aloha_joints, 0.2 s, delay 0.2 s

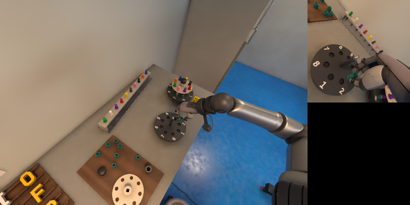R joints 133 109 52 128 -111 -66 21, 403 -332 105, 0 0 -100, 100 4 0, 8, tips 13 29 104, 20 50 105, 5 51 105, -9 36 47. Torso joints 770. Base. Camera 354 31 630, 30 -54 -79, -82 -57 8
[2.317, 1.908, 0.913, 2.232, -1.939, -1.148, 0.373, 0.10, 0.013, 0.029, 0.104, 0.020, 0.050, 0.105, 0.005, 0.051, 0.105, -0.009, 0.036, 0.047, 0.770, 0.000, 0.000, 0.000]

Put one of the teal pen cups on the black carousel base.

[2.275, 1.930, 0.844, 2.235, -2.043, -1.072, 0.434, 0.00, 0.014, 0.037, 0.102, 0.020, 0.046, 0.104, 0.005, 0.046, 0.103, -0.009, 0.036, 0.047, 0.770, 0.000, 0.000, 0.000]
